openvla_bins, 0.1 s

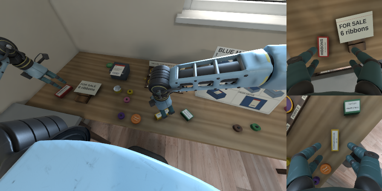R 92 61 474, 18 48 86, 45 74 -50, 63, tips 18 -39 131, 19 40 131, -19 39 131, -19 -39 131. L -500 -78 542, 9 42 90, 91 33 -25, 83, tips 18 50 131, 19 -50 131, -19 -50 131, -19 50 131. Base. Head 20 55. Camera 535, 0 -57 -82

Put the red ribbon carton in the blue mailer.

129 130 131 128 128 128 144 128 128 128 128 128 128 128 128 128 128 128 128 120 132 137 128 128 128 190 128 128 128 128 128 128 128 128 128 128 128 128 128 128 128 128 128
